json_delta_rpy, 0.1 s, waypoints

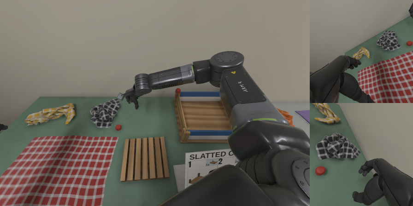R 541 -117 149, 0 0 -100, 97 25 0, 52, tips 15 13 124, 24 80 125, 6 80 125, -10 40 66, -22 39 59. L 401 339 312, 0 0 -100, -98 17 0, 96, tips 15 12 123, 21 -106 124, 4 -106 125, -13 -107 122, -28 -104 102. Base. Head -25 45. Camera 66 -33 626, 64 -30 -71, -42 -91 0

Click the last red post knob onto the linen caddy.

{"right": {"position": {"x": -7.0, "y": 51.7, "z": -18.7}, "rotation": {"roll": 0.1, "pitch": 0.0, "yaw": 2.3}, "thumb": {"thumb_x": 0.2, "thumb_y": -0.2, "thumb_z": 0.1}, "index": {"index_x": 0.0, "index_y": -0.2, "index_z": 0.0}, "middle": {"middle_x": 0.0, "middle_y": -0.2, "middle_z": 0.0}, "ring": {"ring_x": -0.1, "ring_y": 0.0, "ring_z": -0.7}, "little": {"little_x": 0.1, "little_y": 1.2, "little_z": -1.3}}, "left": {"position": {"x": -0.2, "y": -0.1, "z": 0.8}, "rotation": {"roll": 0.0, "pitch": -0.2, "yaw": 0.3}}, "base": {"forward": -0.2, "left": -0.3, "turn_left": 0.0}, "head": {"pan": -0.1, "tilt": 0.6}}
